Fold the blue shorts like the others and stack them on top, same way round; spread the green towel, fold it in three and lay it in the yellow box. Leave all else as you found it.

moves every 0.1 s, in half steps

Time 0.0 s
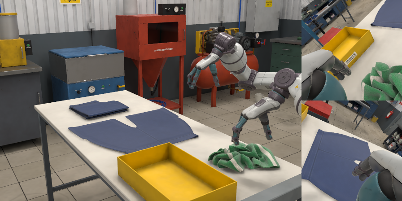C517 R567606684499600501402500482119t521486652i530630654m506630655e650619761 L595627552500600499598501519119t522514652i530370654m506370654e676609462

hold
E490498
E465493
E431486
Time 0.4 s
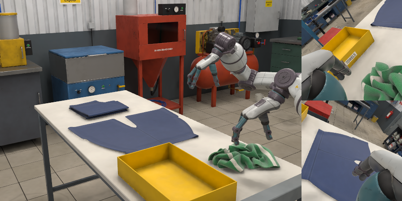C517 R567606684499600501402500482119t521486652i530630654m506630655e650619761 L595627552500600499598501519119t522514652i530370654m506370654e676609462

E400479
E383476
E384476
E405481
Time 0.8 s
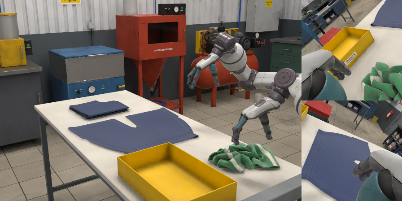C517 R567606684499600501402500482119t521486652i530630654m506630655e650619761 L595627552500600499598501519119t522514652i530370654m506370654e676609462

E440488
hold
hold
hold
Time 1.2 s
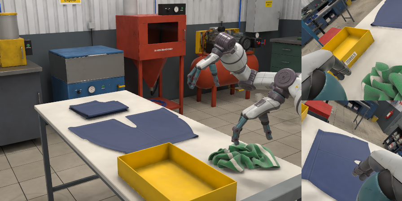C517 R567606684499600501402500482119t521486652i530630654m506630655e650619761 L595627552500600499598501519119t522514652i530370654m506370654e676609462

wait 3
E497501
E481514
E451537
E417564
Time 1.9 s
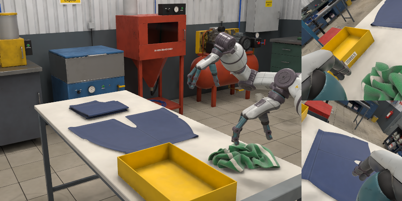C517 R567606684499600501402500482119t521486652i530630654m506630655e650619761 L595627552500600499598501519119t522514652i530370654m506370654e676609462

E392583
E385589
E398578
E429555
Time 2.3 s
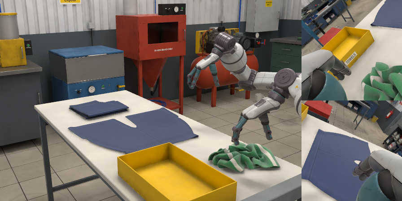C517 R567606684499600501402500482119t521486652i530630654m506630655e650619761 L595627552500600499598501519119t522514652i530370654m506370654e676609462

hold
hold
hold
hold
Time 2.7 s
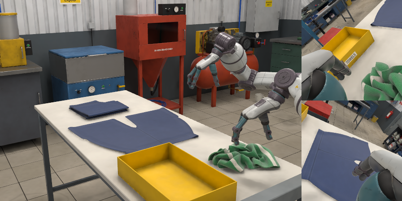C517 R567606684499600501402500482119t521486652i530630654m506630655e650619761 L595627552500600499598501519119t522514652i530370654m506370654e676609462

hold
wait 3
B500498501
B501496501
B502493502
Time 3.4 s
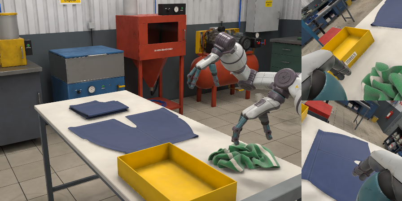C517 R567606684499600501402500482119t521486652i530630654m506630655e650619761 L595627552499600499598501519119t522514652i530370654m506370654e676609462

B502491502
B502490503
B503488503
B504486504
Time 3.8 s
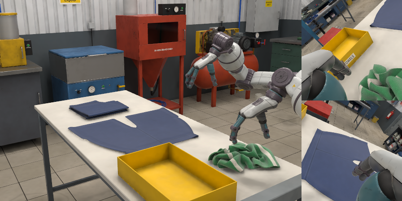C517 R565606687499600501402500481119t521486652i530630654m506630655e647619764 L594627555499600499598501520119t522514652i530370654m506370654e676609465

B504484505
B504482505
B504480506
B505479506
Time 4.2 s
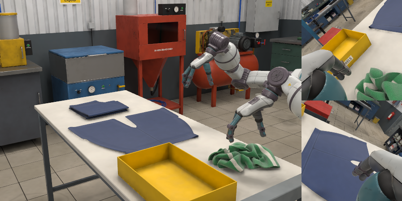C517 R560606691499600501402500479119t521486652i530630654m506630655e642619770 L591627560500600499598501522119t522514652i530370654m506370654e675609471

B506477507
B506475507
B506473508
B506472508
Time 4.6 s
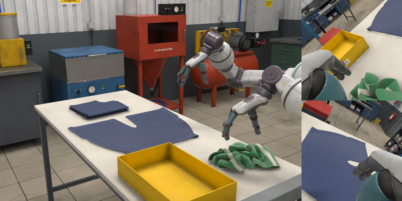C517 R554606697499600501403500477119t521486652i530630654m506630655e634619777 L588628566500600499597501524119t522514652i530370654m506370654e674610479

B507471508
B508469509
B508468509
B508467510
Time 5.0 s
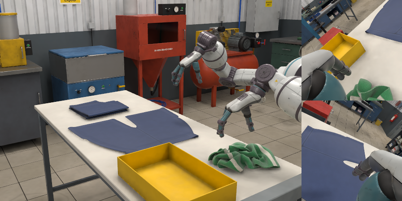C517 R546606704500600501403500475119t521486652i530630654m506630655e625619786 L584628574500600499597501526119t522514652i530370654m506370654e672609489

B508465510
B508464510
B509463510
B509462511
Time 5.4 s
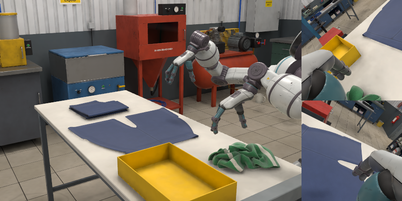C517 R538606712499600501404500472119t521486652i530630654m506630655e613619796 L579627583499600499596501529119t522514652i530370654m506370654e669609501

B509461512
B510461512
B510460511
B510459511
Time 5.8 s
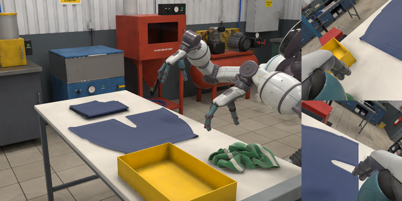C517 R527606719499600501405500468119t521486652i530630654m506630655e600619806 L573627593500600499595501532119t522514652i530370654m506370654e666609513

B510459512
B510459512
B510458512
B510458512
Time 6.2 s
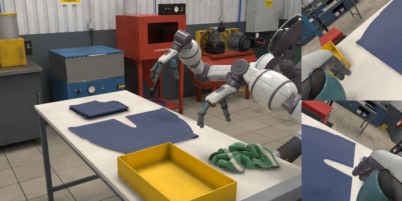C517 R516606728499600501406500465119t521486652i530630654m506630655e586619817 L566627602500600499593501536119t522514652i530370654m506370654e662609526

B510458512
B510458512
B510458512
B510458512
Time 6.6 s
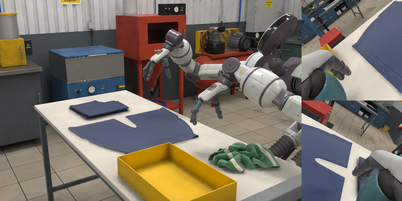C517 R505606736499600501408500462119t521486652i530630654m506630655e572619827 L559627612500600499592501539119t522514652i530370654m506370654e658609540

B510458512
B510459512
B510460512
B510460512
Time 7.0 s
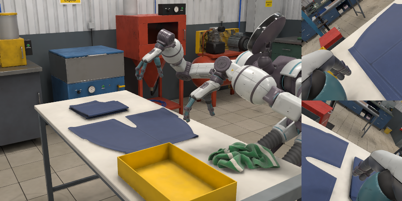C517 R494606743499600500409500459119t521486652i530630654m506630655e557619837 L552627621500600499591501542119t522514652i530370654m506370654e654609552

B510460511
B509461511
B509462511
B509463511
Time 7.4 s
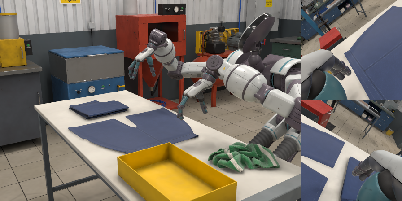C517 R483606750499600500410500456119t521486652i530630654m506630655e543619845 L545627630500600499589501545119t522514652i530370654m506370654e649609564

B509464510
B508465510
B508467510
B508468509
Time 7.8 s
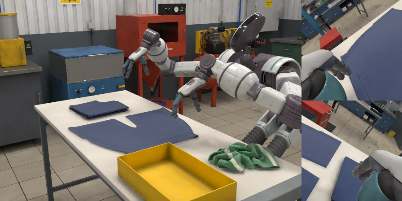C517 R473606755499600500412500453119t521486652i530630654m506630655e530619853 L539627637500600499588501548119t522514652i530370654m506370654e644609575

B507469509
B507470509
B507472508
B506474507
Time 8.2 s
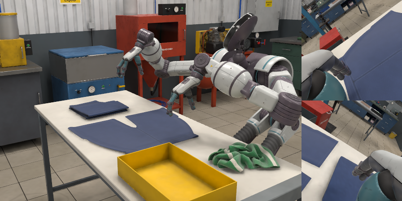C517 R464606759499600500413500451119t521486652i530630654m506630655e519619859 L533627644500600499587501550119t522514652i530370654m506370654e640609584

B506475507
B505476507
B505478506
B505480506
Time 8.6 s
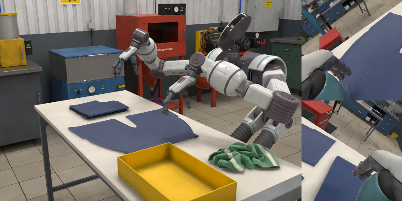C517 R457606763499600500414500449119t521486652i530630654m506630655e510619863 L529627648500600499586501551119t522514652i530370654m506370654e636609591

B504482505
B504484505
B503486504
B503488504
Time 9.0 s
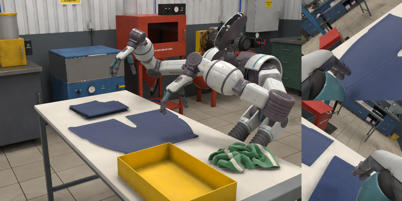C517 R453606765499600500415500448119t521486652i530630654m506630655e503619866 L526627651500600499585501553119t522514652i530370654m506370654e634609596

B502490503
B502492502
B502494501
B501495501
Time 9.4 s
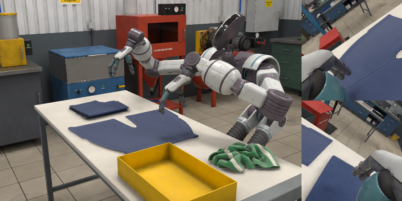C517 R451606766499600500415500447119t521486652i530630654m506630655e500619868 L524627653500600499585501553119t522514652i530370654m506370654e632609598

hold
hold
hold
hold
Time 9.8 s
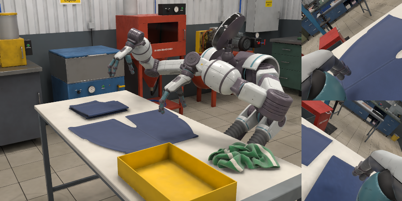C517 R451606766499600500415500447119t521486652i530630654m506630655e500619868 L524627653500600499585501553119t522514652i530370654m506370654e632609599

hold
hold
hold
hold
E502499
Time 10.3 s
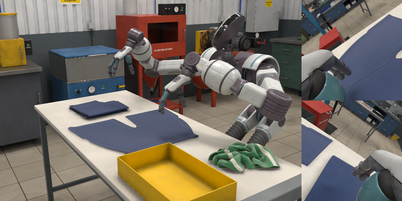C517 R450606766499600500415500447119t521486652i530630654m506630655e500619868 L524627653500600499585501553119t522514652i530370654m506370654e632609599

E516494
E543485
E578473
E610462
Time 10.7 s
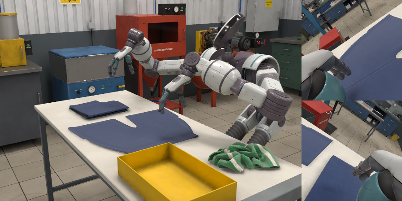C517 R450606766499600500415500447119t521486652i530630654m506630655e500619868 L524627653500600499585501553119t522514652i530370654m506370654e632609599

E634453
E646449
E645450
E631455
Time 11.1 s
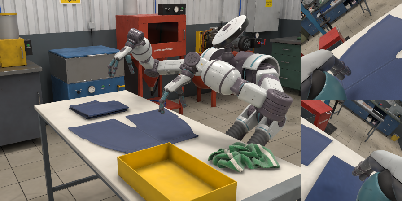C517 R450606766499600500415500447119t521486652i530630654m506630655e500619868 L524627653500600499585501553119t522514652i530370654m506370654e632609599

E604464
E568477
hold
hold
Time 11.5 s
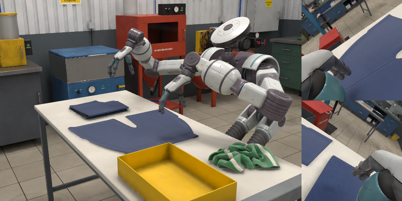C517 R450606766499600500415500447119t521486652i530630654m506630655e500619868 L524627653500600499585501553119t522514652i530370654m506370654e632609599

hold
hold
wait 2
R490502484t500501500i500499500m500499500 L493500492t500499500i500501500m500501500
R480504468t500504501i500496501m500496500 L484500483t500496501i500504501m500504500
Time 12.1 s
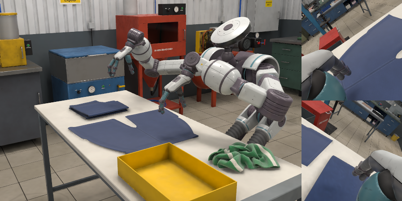C517 R450606765499600500415499447119t521487652i530629654m506630655e499619867 L523627653500600499585501553119t522513652i530371654m506370654e632610599

R470508452t500507501i500493501m500493500 L477502475t500493501i500507501m500508500
R467510445t500509501i500491501m500490500 L475504474t500491501i500509501m500510500
R465510440t500510500i500490500m500489500 L472502471t500490500i500510500m500510500
R463510435t500510500i500490500m500489500 L469500469t500490500i500510500m500510500
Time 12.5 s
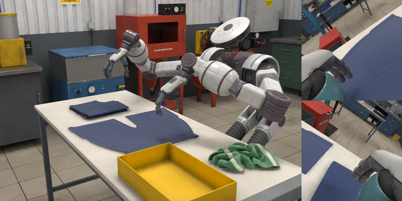C517 R443608754500600501415500447101t522497653i530618655m506619654e493621855 L518628647500600499585500553101t522503653i530382655m506381654e631610599

R460514428t500510500i500490500m500489500 L466502465t499490500i500510500m500511500
R455518424t500511500i500490500m500490500 L463504462t499489500i500510500m500511500e493498501
R454520421t500511500i500490500m500489500 L462504459t500489500i500510500m500511500
R453522420t500511500i500490500m500489500 L461504458t500489500i500510500m500511500
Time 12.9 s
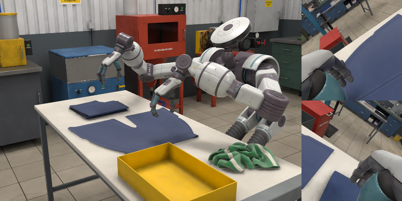C517 R434611739500600501415501447074t522510653i530605655m506606654e487623840 L511628639500600499585500553074t521490653i530395655m506395654e629610599

R452524418t500511500i500489500m500489500 L459506457t500490500i500511500m500511500
R451526415t500509500i500496500m500495500 L458506454t500491500i500504500m500505500
R451530415t500502500i500496500m500495500 L458508454t500498500i500504500m500505500
R449530414t500502500i500497500e491508420 L456508454502500501500t500498500i500503500e484500505
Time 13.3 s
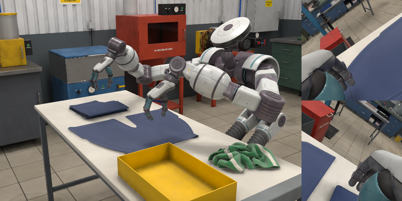C517 R423617721501600501415501447055t522521653i530596655m506596655e484623824 L502629630501600500585500553055t521479653i530404655m506404654e625612601

R451532415499498502500m500499500 L456508454m500501500e481500506
R451536415t501513498i500490498m500496499 L456508454t501487498i500510498m500504499e481502506
R452536418t500501500i500499500m500499500 L455512455t500498500i500501500m500501500e479500505
R453534420t500499500 L455512455
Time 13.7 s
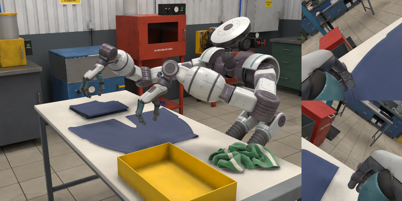C517 R413624704501600501416502446042t522528652i530589654m506592654e482623806 L492631620501600501585499553042t522472652i530411654m506408654e620611602

R456536422 L458512454
R457536425496500503500 L459516457
R458538428 L461520458
R460540433 L462526461
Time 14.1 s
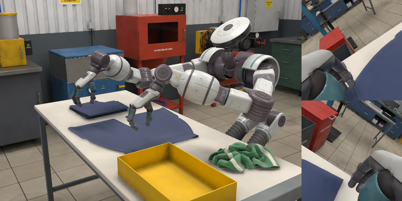C517 R404631688501600501416502446049t522523653i530593655m506593654e483621790 L484635611501600501585499553049t521477653i530407655m506407654e614612604

R462542437 L463530462
R465542440 L465534462
R470540445498502504500 L467534468e482508509
R471540450 L470536470e485506508
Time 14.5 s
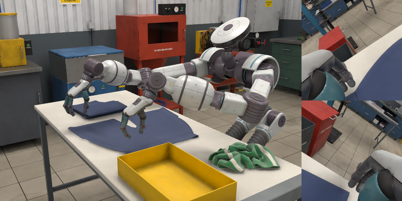C517 R397640675501600500416501446049t522523653i530593655m506593654e486618775 L476641603501600501585499553049t521477653i530407655m506407654e609615606

R474538458 L474532471
R477534462 L477530475
R480528468 L479526480
R485522472 L484520483
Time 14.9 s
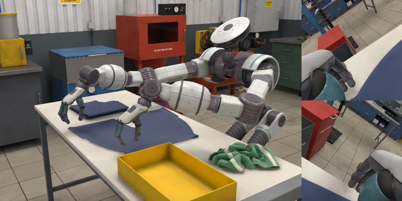C517 R392647666501600500415501447049t522523653i530593655m506593654e489615763 L471648597501600501585499553049t521477653i530407655m506407654e606617608

R489514486 L491510491
hold
hold
hold
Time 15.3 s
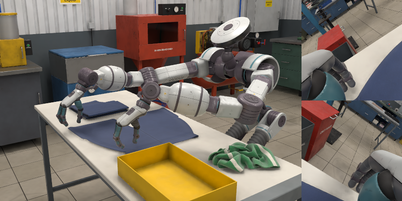C517 R391649665500600500415500447049t522523653i530593655m506593654e490614760 L470649596500600500585500553049t521477653i530407655m506407654e605617609

R500504500 L500504500
R500508500 L501508498
R502514501 L501514498
R503516504 L503518499
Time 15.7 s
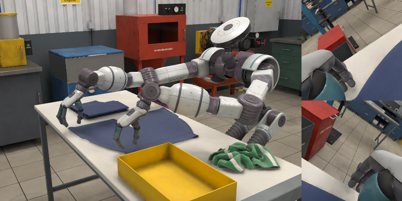C517 R391650665500600500415500447049t522523653i530593655m506593654e490615761 L470650596500600500585500553049t521477653i530407655m506407654e605618609

R502522505 L503522499
R502524505 L503524499
R504526504 L501524498
R504524506e499524506 L501524498
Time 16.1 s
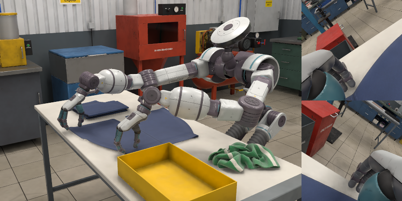C517 R391655666500600500415500447049t522523653i530593655m506593654e490619763 L470655596500600500585500553049t521477653i530407655m506407654e606620609

R502524505 L503522499
R503520504 L503520499
R502514501 L504518497
R499512502 L501520498
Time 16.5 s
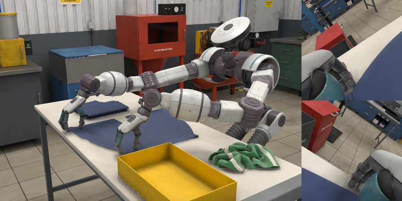C517 R392658667500600500415500447048t522525653i530593655m506593654e490622764 L471657596500600500585500553048t521476653i530407655m506407654e607622609

R500512500t499498501
R498512499 L499520497t500503500
Rt499496501 Lt500503501
hold
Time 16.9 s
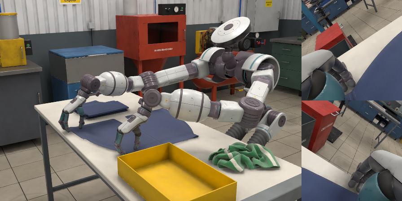C517 R392658667500600500415500447047t521525653i530593655m506593654e490622764 L471657596500600500585500553048t521476653i530407655m506407654e606622609

Rt500500501i500497500m500498500 L501520498t500501501i500503500m500502500
R499512502t500504500i500494500m500495500 L503520499t500497500i500506500m500505500
R501514503t500504500i500494500m500495500e494504517 L504520500t500496500
R503514504t500505500i500494500m500495500e492502521 L504520500t500496500i500507499m500505500
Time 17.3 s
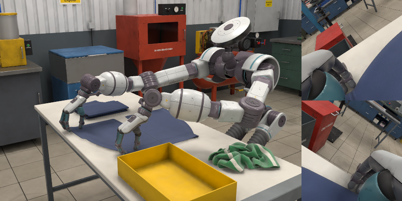C517 R393658667500600500415500447039t522528653i530587655m506588654e490622765 L471657596500600500585500553042t522473653i530410655m506412654e607622609

R501514503i500493500m500495500e493502519 L504520500i500507499m500505500
R502514501t500503500i500493500m500495500 L504518500t500497500i500506500m500505500
R502514501t500504500i500493500m500495500 L504518500i500504500m500505500e512500495
R501514503t500504500i500493500m500495500 L504518500t500498501i500505500m500505500
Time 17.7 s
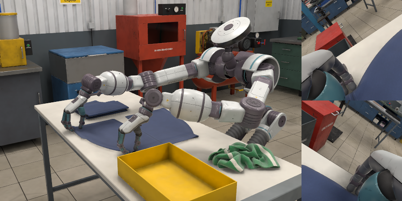C517 R394658668500600500415500447028t521533653i530579655m506582655e489622768 L472657597500600500585499553032t522469653i530416655m506417654e608622608

R501512503i500493499m500495500 L504516500t500498501i500506500m500505500
R501512503t500504500i500493499m500495500 L504516500t500498501i500505500m500505500
R501512503t500504500i500494500m500495500 L504516500t499497500i500506500m500505500
R501512503t500504500i500495500m500495500 L504516502t499496500i500506500m500505500
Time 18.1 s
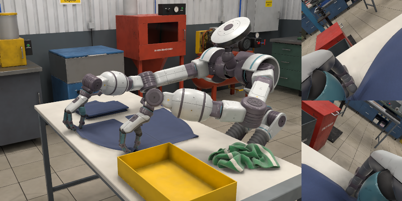C517 R395658668500600500415500447016t522537653i530572655m506576655e488623769 L473657597500600500585500553021t522464653i530423655m506423655e609621607

R503512504t500504500i500494500m500495500 L504516502t499496500i500506500m500505500
R503512504t500504500i500493500m500495500 L504516500i500507500m500506500
R503512504t500504500i500493499m500495500 L504516500t500496500i500507499m500506499
R502512501t499504500i500492498m500494500 L504514500i500508499m500506499
